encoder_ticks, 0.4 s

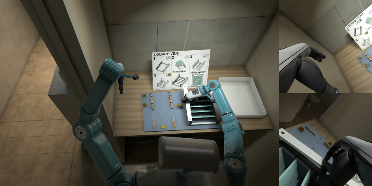R joints 70 31 -34 62 93 -89 -67, 602 -207 97, 2 21 -98, 8 97 21, 10, tips 18 29 106, 19 64 108, 6 45 63. L joints 137 28 -62 70 79 -115 39, 515 207 523, 0 0 -100, -100 0 0, 96, tips 15 12 123, 21 -106 124, 4 -106 125. Torso joints 226. Base. Camera -49 157 1216, 57 -4 -82, -12 -99 -4
2848,2399,1661,2754,3108,1033,1282,10,18,29,106,19,64,108,6,45,63,3611,2371,1343,2849,2947,736,2495,96,15,12,123,21,-106,124,4,-106,125,226,0,0,2048

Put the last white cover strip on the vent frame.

2865,2378,1663,2679,3127,1004,1243,0,18,37,103,20,53,101,6,45,63,3608,2372,1343,2851,2948,737,2496,96,15,12,123,21,-106,124,4,-106,125,226,0,0,2048
